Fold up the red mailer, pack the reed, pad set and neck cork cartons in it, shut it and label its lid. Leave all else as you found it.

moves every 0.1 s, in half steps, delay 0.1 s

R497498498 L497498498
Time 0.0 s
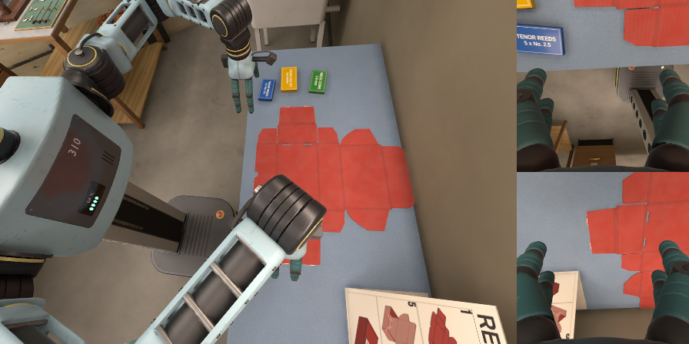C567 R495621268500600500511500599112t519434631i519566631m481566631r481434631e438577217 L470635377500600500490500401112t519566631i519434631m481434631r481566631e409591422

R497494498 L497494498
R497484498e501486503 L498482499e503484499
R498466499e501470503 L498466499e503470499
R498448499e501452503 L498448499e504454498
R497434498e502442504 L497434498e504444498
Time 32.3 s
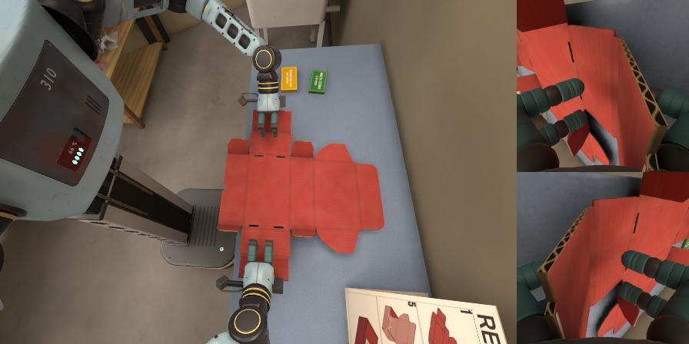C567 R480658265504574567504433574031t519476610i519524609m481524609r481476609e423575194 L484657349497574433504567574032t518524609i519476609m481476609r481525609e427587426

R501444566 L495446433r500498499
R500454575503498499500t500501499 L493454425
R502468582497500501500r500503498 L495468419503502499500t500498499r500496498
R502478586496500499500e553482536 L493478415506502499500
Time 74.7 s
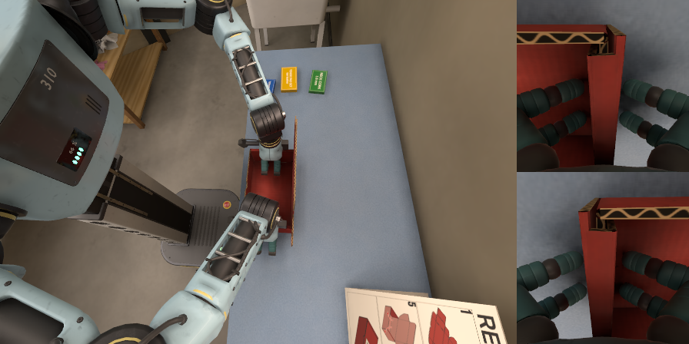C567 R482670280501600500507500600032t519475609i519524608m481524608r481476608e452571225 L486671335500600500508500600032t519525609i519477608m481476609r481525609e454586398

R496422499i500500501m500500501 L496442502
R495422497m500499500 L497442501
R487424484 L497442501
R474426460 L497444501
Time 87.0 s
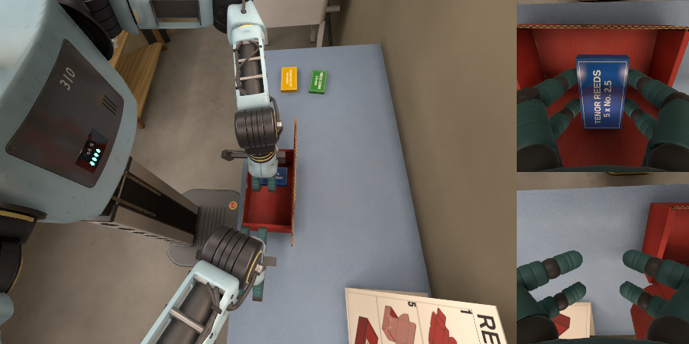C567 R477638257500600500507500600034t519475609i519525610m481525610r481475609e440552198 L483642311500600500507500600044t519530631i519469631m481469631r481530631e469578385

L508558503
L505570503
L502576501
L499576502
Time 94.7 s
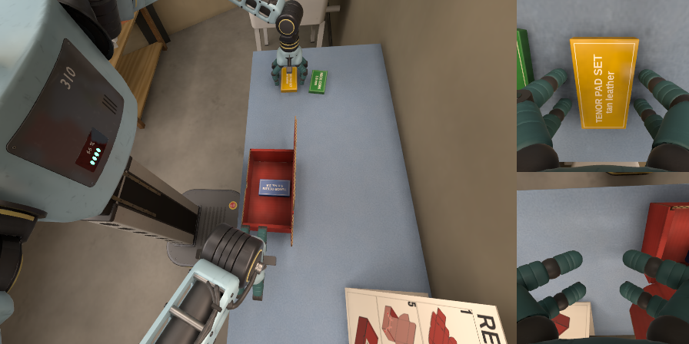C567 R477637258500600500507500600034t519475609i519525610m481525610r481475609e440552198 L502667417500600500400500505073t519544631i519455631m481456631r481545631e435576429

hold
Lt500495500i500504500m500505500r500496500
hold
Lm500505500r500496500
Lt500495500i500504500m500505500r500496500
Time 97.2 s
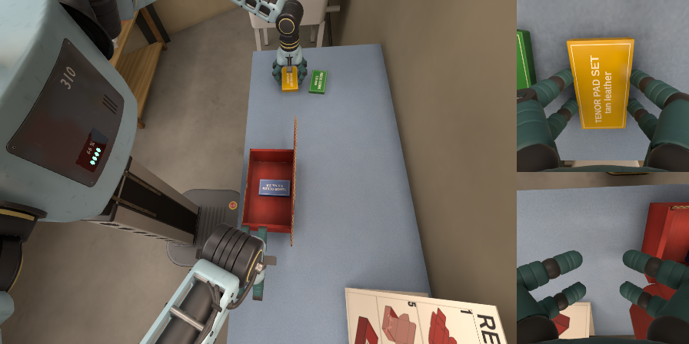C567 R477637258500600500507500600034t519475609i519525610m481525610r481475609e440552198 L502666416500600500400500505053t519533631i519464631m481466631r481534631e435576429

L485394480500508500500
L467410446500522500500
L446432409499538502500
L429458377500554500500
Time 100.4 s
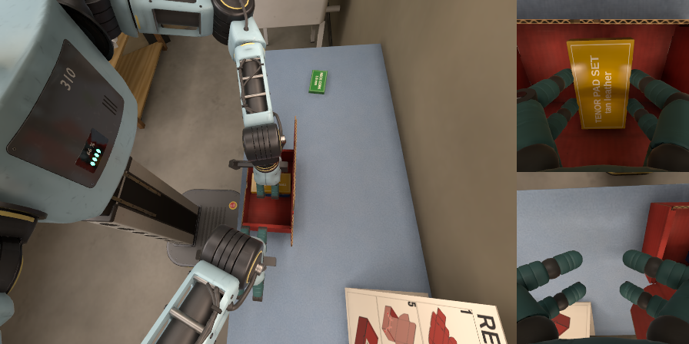C567 R477638257500600500507500600034t519475609i519525610m481525610r481475609e440552198 L485654311500600500508500600052t519533631i519464631m481466631r481534631e468584383

L499532502
L499522502
L497512501
hold
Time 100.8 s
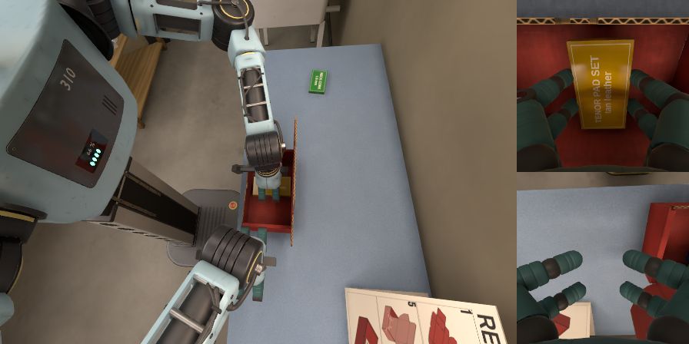C567 R477638257500600500507500600034t519475609i519525610m481525610r481475609e440552198 L485661311500600500508500600052t519533631i519464631m481466631r481534631e467587382

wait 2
L499500502
hold
Lt500496499i500507499m500507499r500494499
Lt500501500i500501500m500501500r500501500
Lt500502500i500498500m500498500r500502500
Lt500504500i500496500m500496500r500504500
Lt500511500i500489500m500489500r500510500
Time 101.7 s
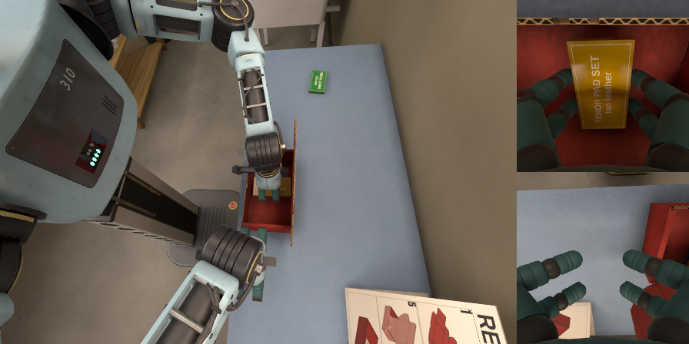C567 R477638257500600500507500600034t519475609i519525610m481525610r481475609e440552198 L485662311500600500508500600055t519534631i519464631m481465631r481536631e467587382

Lt500512500i500489500m500489500r500511500
Lt500508500i500494500m500492500r500507500
Lm500497500
L497498501
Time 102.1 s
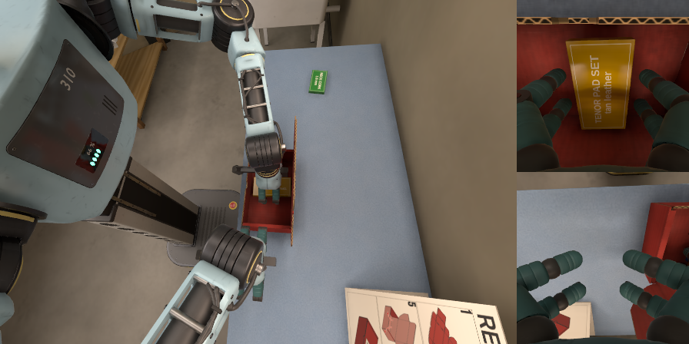C567 R477638257500600500507500600034t519475609i519525610m481525610r481475609e440552198 L485662311500600500508500600076t519546631i519454631m481455631r481545631e467587382

hold
L497478501
L499446502e508474506
L498412503e511458512
L498394503e513450513
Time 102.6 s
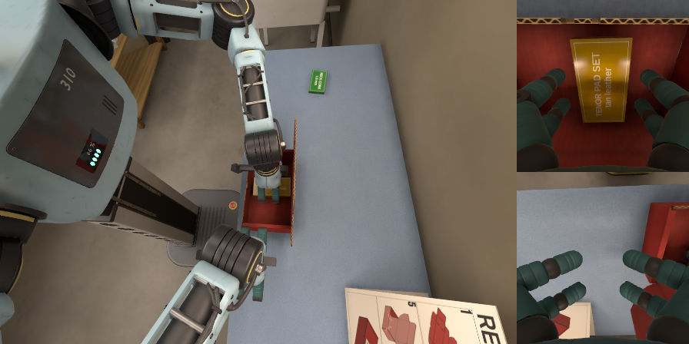C567 R477638257500600500507500600034t519475609i519525610m481525610r481475609e440552198 L485658310501600500508500600076t519546631i519454631m481454631r481546631e467586383

L491398523500492500500e506454531
L484416555500478500500e493462560
L474444594502460501500
L470474629501446503500
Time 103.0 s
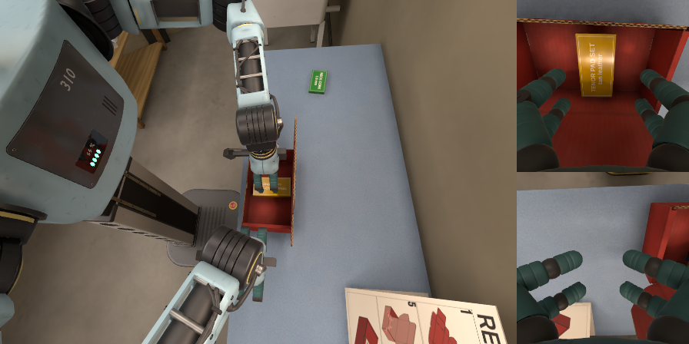C567 R477638257500600500507500600034t519475609i519525610m481525610r481475609e440552198 L484643313501600500504500600076t519546631i519454631m481454631r481546631e468578388

L473494649499438502500
L485506660499434502500
L501510661502432501500
L516512661502430501500e408478602
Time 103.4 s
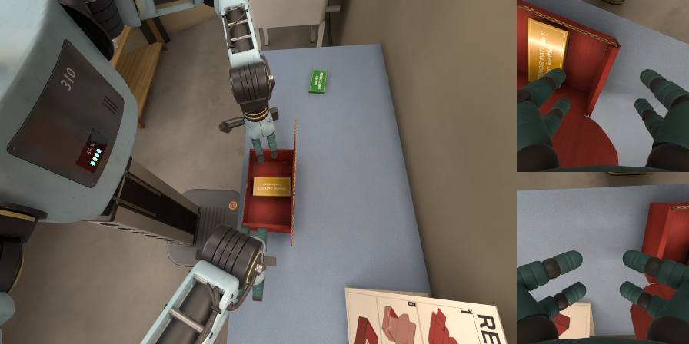C567 R477637258500600500507500600034t519475609i519525610m481525610r481475609e440552197 L481641338501600499468501595076t519546631i519454631m481454631r481546631e459576408

L530510658502430501500
L541510656502432501500
L553510650502434501500
L567508643502438501500
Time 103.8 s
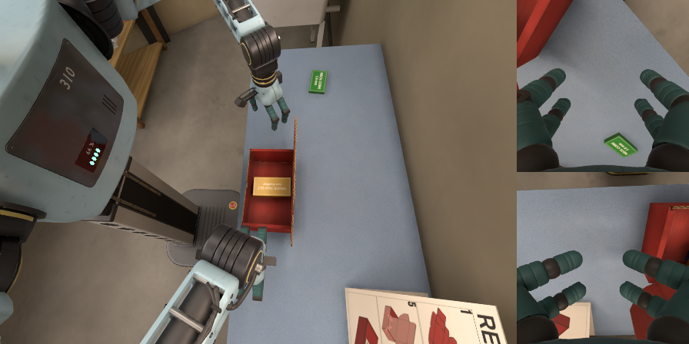C567 R477637258500600500507500600034t519475609i519525610m481525610r481475609e440552198 L485642360500600499439501579076t519546631i519454631m481454631r481546631e444573424

L584508632501442498500
L598506623501446498500
L612506613501450498500
L619504603501454498500
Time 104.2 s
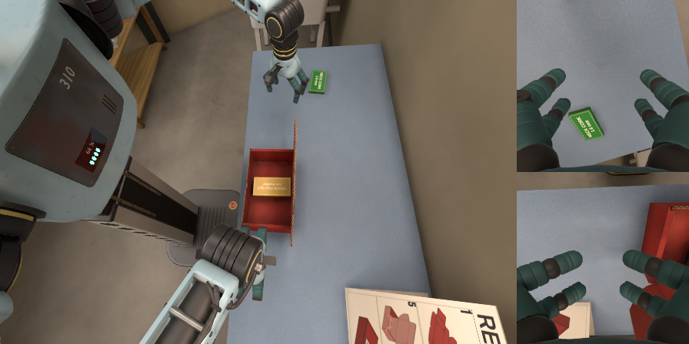C567 R477637258500600500507500600034t519475609i519525610m481525610r481475609e440552198 L498644383500600499416500554076t519546631i519454631m481454631r481546631e438572428

L626504596501456498500e565508455
L629504591501458498500e575508440
L607502573502466497500
L569500545502478497500
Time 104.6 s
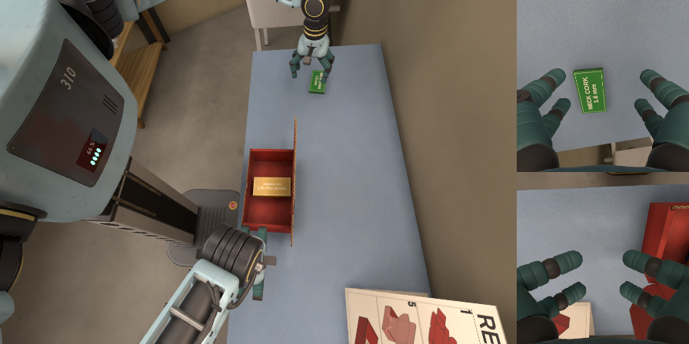C567 R477638258500600500507500600034t519475609i519525610m481525610r481475609e440552198 L518645399499600499405500531076t519546631i519454631m481454631r481546631e447573422

hold
hold
hold
hold
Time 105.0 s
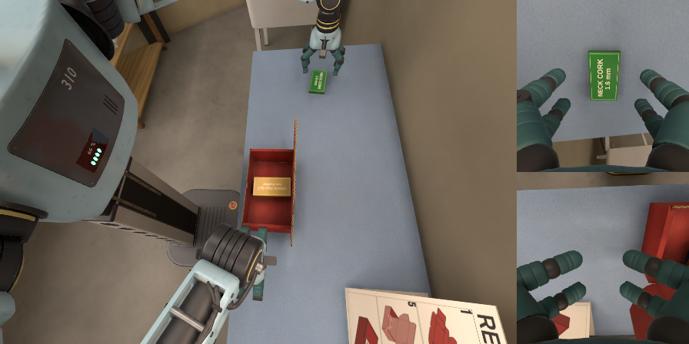C567 R477637258500600500507500600034t519475609i519525610m481525610r481475609e440552197 L527645405500600499402500521076t519546631i519454631m481454631r481546631e452574417

L500528510t500497500i500503500m500503500r500497500
L501558523502500501500t500494500i500509500m500510500r500491500
L503580531t500497500i500503500m500503500r500497500
L502582528t500491499i500513499m500513499r500487499
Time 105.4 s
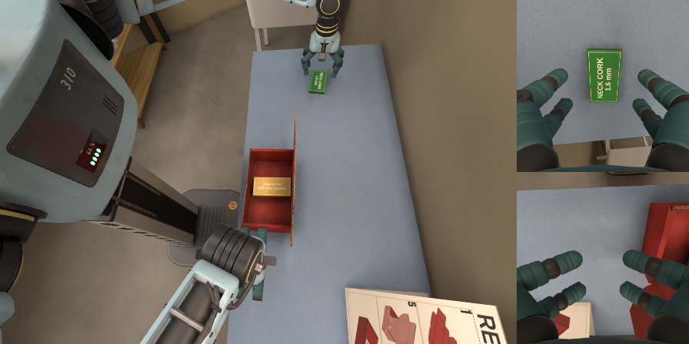C567 R477637258500600500507500600034t519475609i519525610m481525610r481475609e440552198 L527650407500600500402500521068t519542631i519458631m481459631r481542631e453575416

L501570520t500501500i500498500m500497500r500502500
L499556512m500497500r500503500
L498546506
L497540501
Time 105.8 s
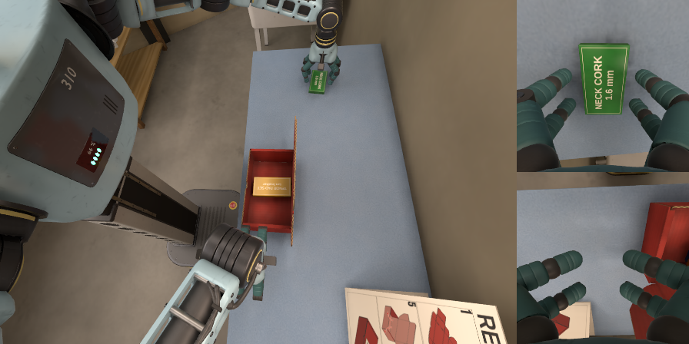C567 R477637258500600500507500600034t519475609i519525610m481525610r481475609e440552198 L528662410500600500402500521066t519542631i519459631m481459631r481540631e455581411

L497528501
hold
hold
hold
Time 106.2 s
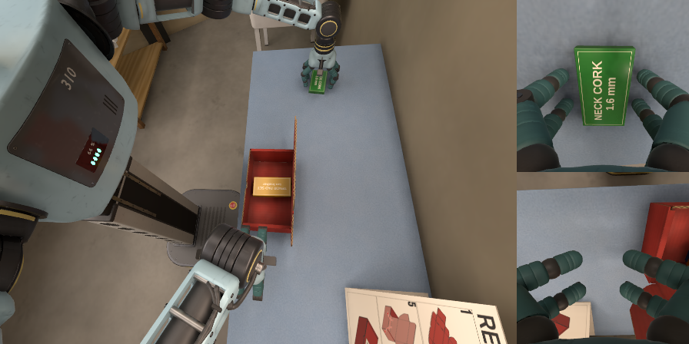C567 R477638258500600500507500600034t519475609i519525610m481525610r481475609e440552198 L528667411500600500402500521069t519543631i519457631m481458631r481542631e456584409

hold
Lt500495500i500504500m500505500r500495500
hold
Lt500495500i500504500
Lt500495500i500505500m500505500r500495500
Lt500495500i500505500m500505500r500495500
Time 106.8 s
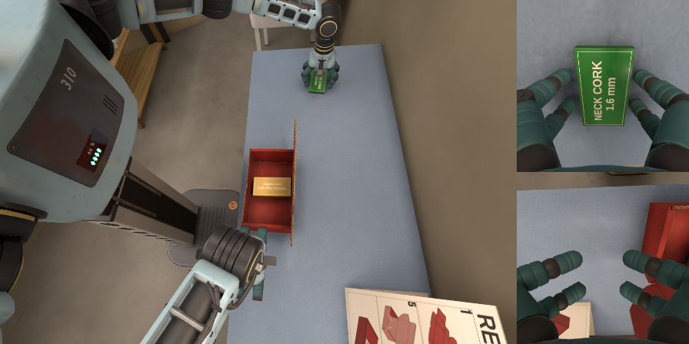C567 R477638258500600500507500600034t519475609i519525610m481525610r481475609e440552198 L528667411500600500402500521061t519538631i519460631m481462631r481538631e456584409

Lt500495500i500505500m500505500r500495500
Lt500495500i500505500m500505500r500495500
Lt500499500i500505500m500501500r500495500
Lt500497499i500505499m500505499r500495499
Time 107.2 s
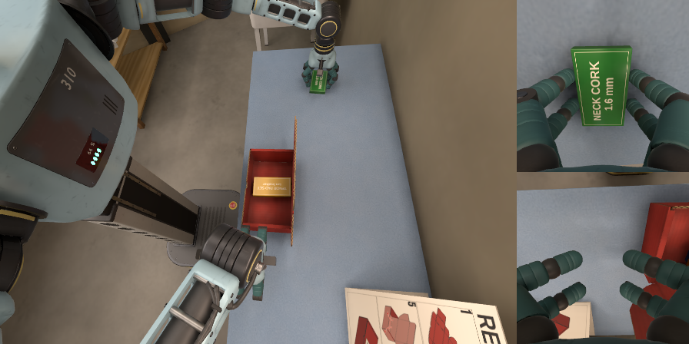C567 R477637258500600500507500600034t519475609i519525610m481525610r481475609e440552198 L528667411500600500402500521052t519533631i519465631m481466631r481534631e456584409

Lt500494499i500510498m500510498r500491498
Lt500491498i500514497m500515497r500486497
hold
Li500513498
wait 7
L497478498
L497446498
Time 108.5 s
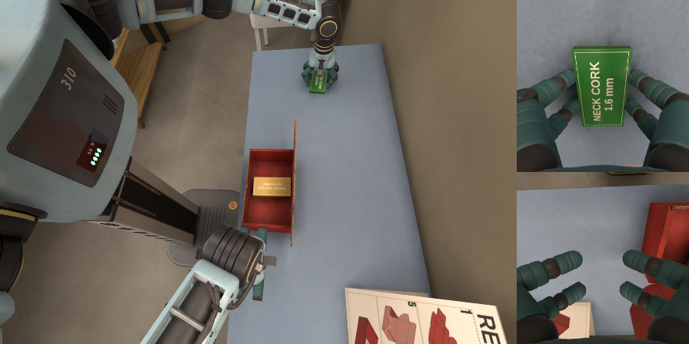C567 R477637258500600500507500600034t519475609i519525610m481525610r481475609e440552198 L528667411500600500402500521049t519532630i519466631m481467631r481533631e456584409

L495414497501502498500
L491396492e483448539
L475394476500510500500e475448544
L452400450499520502500
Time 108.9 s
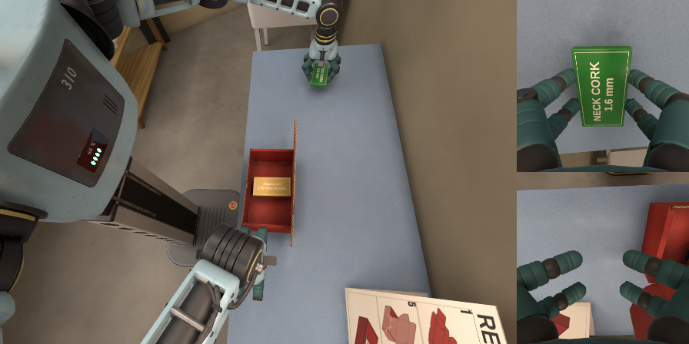C567 R477638258500600500507500600034t519475609i519525610m481525610r481475609e440552198 L528656410501600501402501522049t519532630i519466631m481467631r481533631e454579414

L428416424499532502500
L410432402501542503500
L400446388501548503500
L395456380501550503500
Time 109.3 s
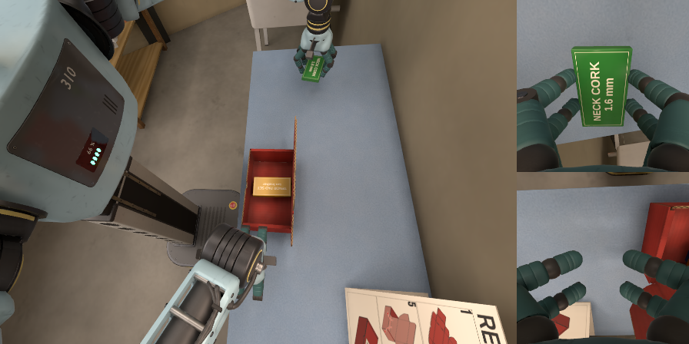C567 R477638258500600500507500600034t519475609i519525610m481525610r481475609e440552198 L519642400501600501407501536049t519532630i519466631m481467631r481533631e446571423

L397466374499552502500
L401474369499554502500
L404480364498556503500e513498492
L406486361498558503500e528502480
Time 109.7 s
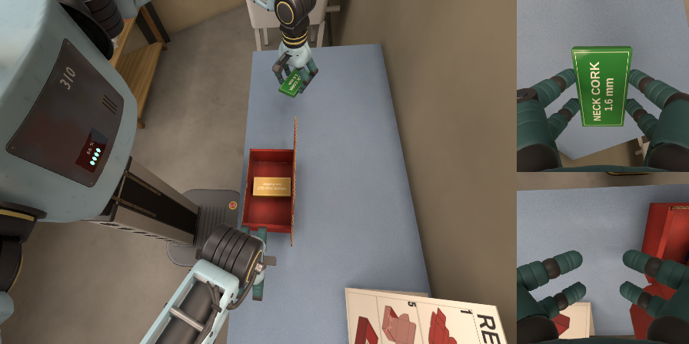C567 R477637258500600500507500600034t519475609i519525610m481525610r481475609e440552198 L503635381501600502420500560049t519532630i519466631m481467631r481533631e441570426

L410490359498560503500e544502467
L414496356499560502500
L424502353499562502500
L436506349499562502500
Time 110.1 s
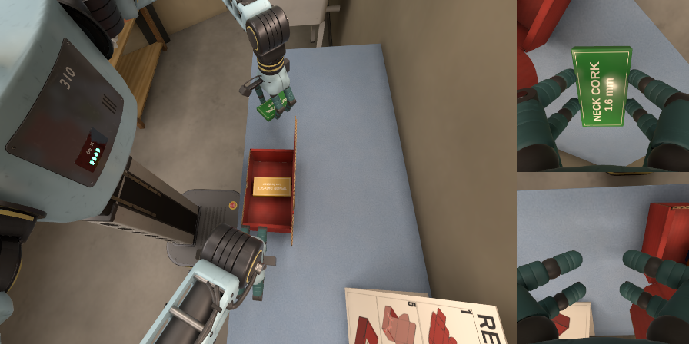C567 R477638258500600500507500600034t519475609i519525610m481525610r481475609e440552198 L488634359501600501444500583049t519532630i519466631m481467631r481533631e447570422

L455516346501564503500
L478526342499564502500
L499536342499564502500e578526364
L515542343499564502500e565524355
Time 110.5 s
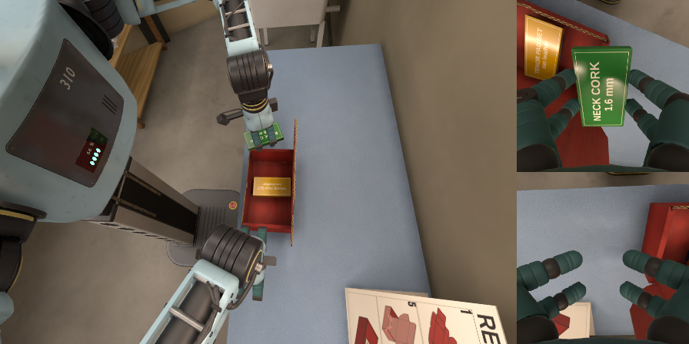C567 R477637258500600500507500600034t519475609i519525610m481525610r481475609e440552198 L480635338501600502471499596049t519532630i519466631m481467631r481533631e460574407

L518538372497552501500e546518376
L510524417498534499500
L504510462
hold
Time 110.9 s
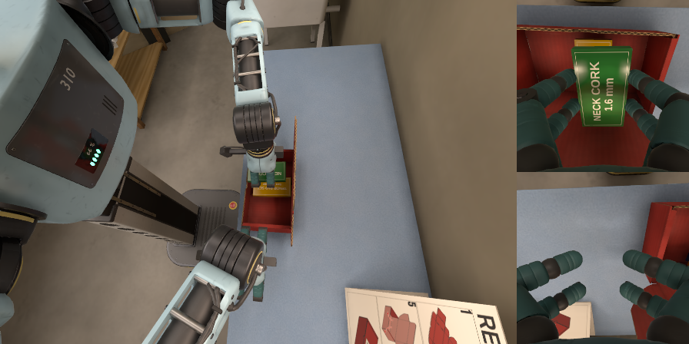C567 R477638257500600500507500600034t519475609i519525610m481525610r481475609e440552198 L482642312499600502506498600049t519532630i519466631m481467631r481533631e469577387

hold
hold
hold
hold
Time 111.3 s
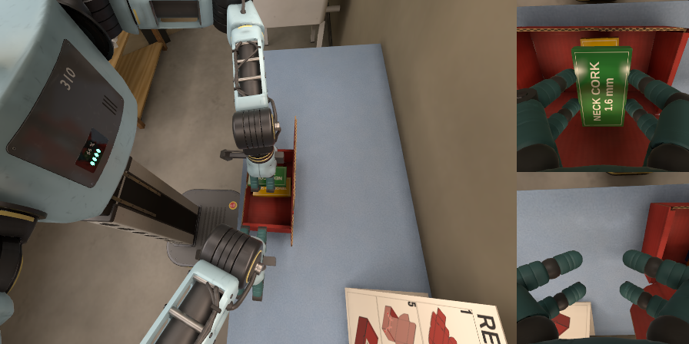C567 R477637258500600500507500600034t519475609i519525610m481525610r481475609e440552198 L483642311500600501508499600049t519532630i519466631m481467631r481533631e469577385

L499500502
L498500503
hold
L498500503
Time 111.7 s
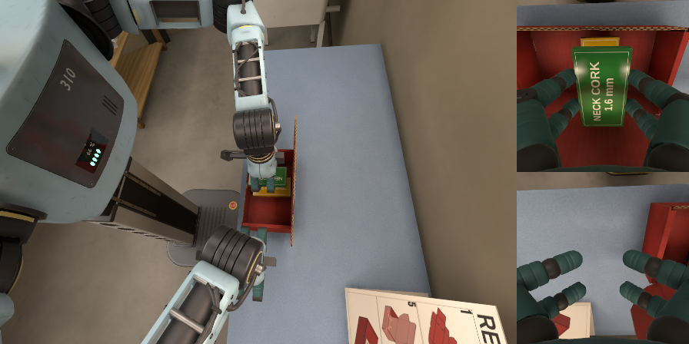C567 R477638257500600500507500600034t519475609i519525610m481525610r481475609e440552198 L483642311500600501508499600049t519532630i519466631m481467631r481533631e469577385

hold
hold
L503516502
L506536502
L509556501
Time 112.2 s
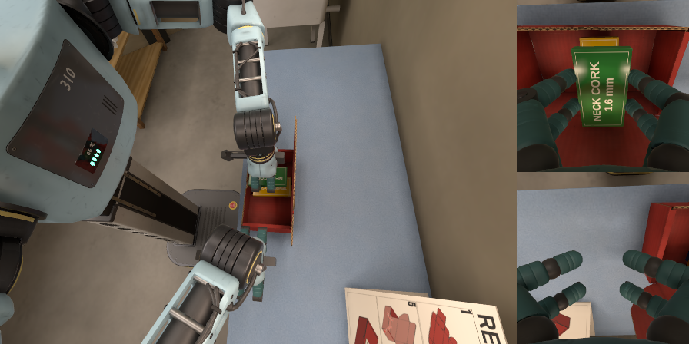C567 R477638257500600500507500600034t519475609i519525610m481525610r481475609e440552198 L483644311500600501508499600049t519532630i519466631m481467631r481533631e469578385

L506566502
L504566501
L502558501
L499546502
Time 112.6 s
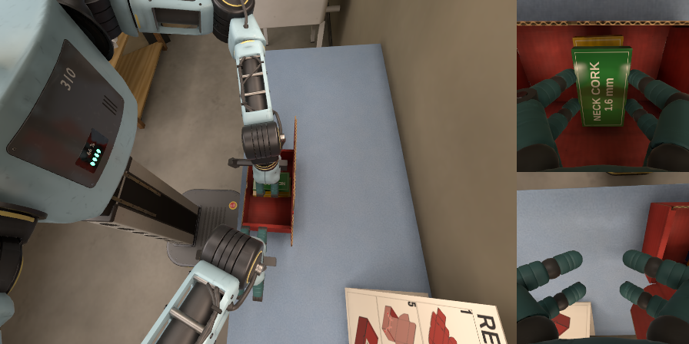C567 R477638257500600500507500600034t519475609i519525610m481525610r481475609e440552198 L485654311500600501508499600049t519532630i519466631m481467631r481533631e468582384

L498536503
hold
hold
hold
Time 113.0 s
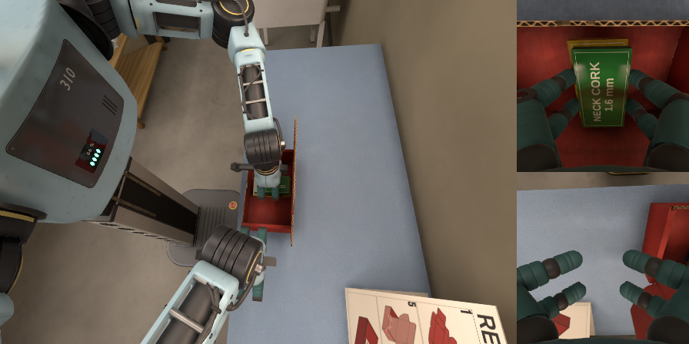C567 R477637257500600500507500600034t519475609i519525610m481525610r481475609e440552198 L485659311500600501508499600049t519532630i519466631m481467631r481533631e468585383

L499506502
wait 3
Lt500496499i500506499m500506499r500493499
Lt500500501i500499500m500499500r500501500
Lt500502500i500498500m500498500r500502500
Lt500504500i500496500m500496500r500504500
